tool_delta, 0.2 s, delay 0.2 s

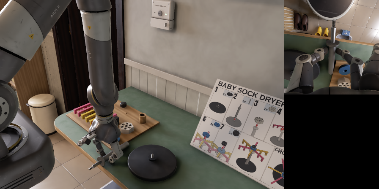R -128 632 695, -1 100 3, -78 -3 63, 22, tips 0 -24 176, 30 125 157, 0 22 178, -30 125 157. Base. Camera 1497, 0 46 89, 100 -1 0

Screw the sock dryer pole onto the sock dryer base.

R500500500500500500482t500504499i500499501m500495498r500499501 B500500500
